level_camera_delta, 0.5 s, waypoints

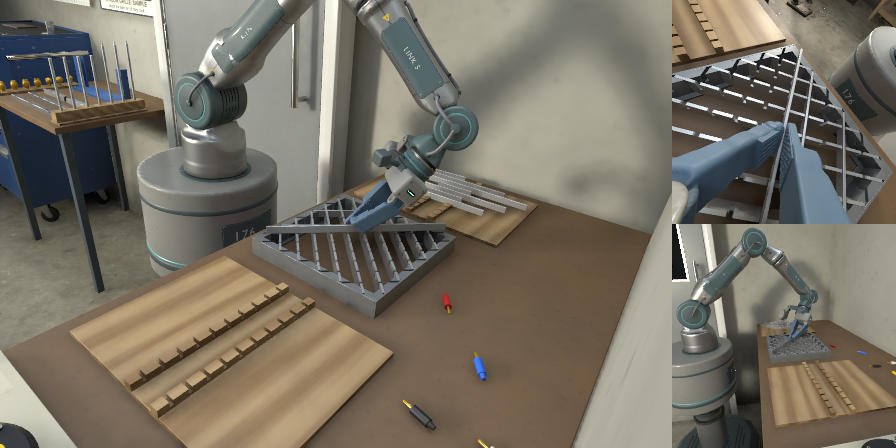R 61 400 752, -63 77 -3, -10 -5 99, 3. Base. Camera 1273, 3 47 88, 100 -6 0

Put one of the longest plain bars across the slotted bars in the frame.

R497506500500500501497 B500500500
